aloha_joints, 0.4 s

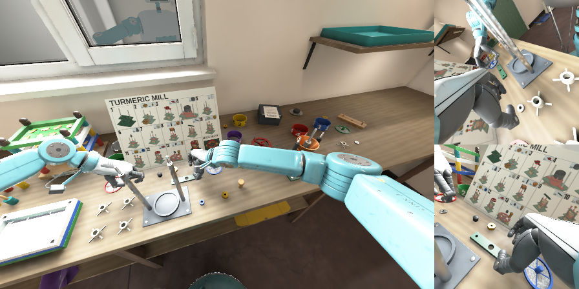R joints 74 16 -88 91 44 -45 67, 500 100 39, -15 38 -91, 90 44 4, 21, tips 17 22 106, 17 73 107, 6 43 74. L joints 52 73 -57 102 109 -57 -61, 436 312 49, 1 -3 -100, -26 97 -3, 19, tips 16 -23 106, 17 -69 107, 7 -44 74. Torso joints 267. Base. Head 0 45. Camera 166 0 524, 71 0 -71, 0 -100 0
[0.909, 1.271, -0.992, 1.787, 1.894, -0.999, -1.059, 0.19, 0.016, -0.023, 0.106, 0.017, -0.069, 0.107, 0.007, -0.044, 0.074, 1.292, 0.275, -1.532, 1.587, 0.763, -0.784, 1.171, 0.22, 0.017, 0.022, 0.106, 0.017, 0.073, 0.107, 0.006, 0.043, 0.074, 0.267, 0.000, 0.000, 0.000, 0.001, 0.785]

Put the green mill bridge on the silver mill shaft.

[0.887, 1.261, -0.998, 1.768, 1.890, -0.980, -1.085, 0.19, 0.016, -0.024, 0.107, 0.017, -0.070, 0.107, 0.006, -0.044, 0.075, 1.292, 0.275, -1.532, 1.587, 0.763, -0.784, 1.171, 0.22, 0.017, 0.022, 0.106, 0.017, 0.072, 0.107, 0.006, 0.043, 0.074, 0.267, 0.000, 0.000, 0.000, 0.001, 0.785]
